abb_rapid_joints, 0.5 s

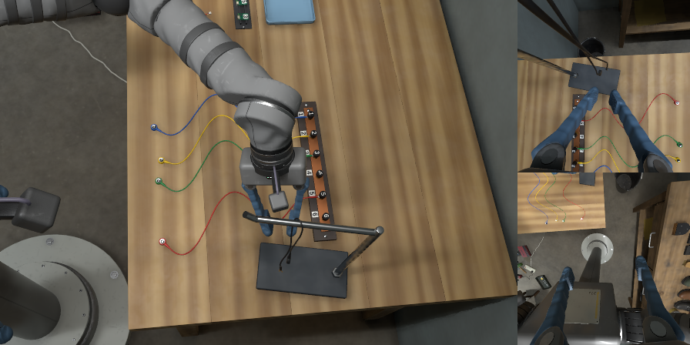R joints 127 31 -76 108 -100 138 -156, 327 -94 496, 0 0 -100, 21 -98 0, 124. L joints 73 29 -73 81 -122 86 109, 645 62 134, 16 -40 -90, -98 3 -19, 23. Camera 549 -206 1022, 6 38 -92, 100 2 7
T_ROB_R: MoveAbsJ [127.2,30.9,-75.5,108.2,-99.7,138.4,-156.2], vmax, fine, tool0;
T_ROB_R: g_MoveTo 124.0;
T_ROB_L: MoveAbsJ [73.4,29.0,-72.6,81.1,-122.3,85.7,108.9], vmax, fine, tool0;
T_ROB_L: g_MoveTo 23.0;

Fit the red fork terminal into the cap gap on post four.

T_ROB_L: MoveAbsJ [74.6,32.8,-73.8,77.8,-118.1,87.6,95.0], vmax, fine, tool0;
